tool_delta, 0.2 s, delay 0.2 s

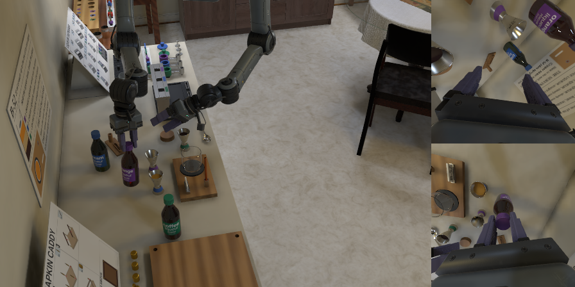R -320 1051 1314, -5 100 -6, -83 -7 -55, 31. L -232 1107 1502, -85 51 -14, -34 -74 -58, 88. Base. Camera 1251, -2 62 78, 100 3 0

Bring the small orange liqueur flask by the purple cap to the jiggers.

R424453485483507519489 L484513526487523571500 B500500500
